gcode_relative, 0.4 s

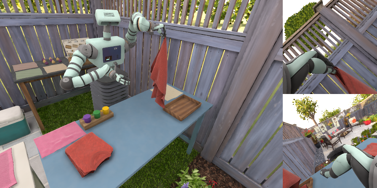R 451 -95 311, 61 74 -29, 77 -64 0, 36, tips 13 15 105, 17 63 105, 4 64 105. L 530 152 612, 13 63 -77, -16 -75 -64, 0, tips 13 -35 106, 18 -44 106, 4 -40 106. Base. Camera 1176 -657 775, -61 59 -53, 67 74 4

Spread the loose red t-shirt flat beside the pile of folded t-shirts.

T1 G91 G1 X0.0 Y0.0 Z0.0 A0.0 B0.0 C0.0 S36.0
T2 G91 G1 X0.3 Y2.7 Z0.5 A0.1 B-0.1 C1.8 S0.0
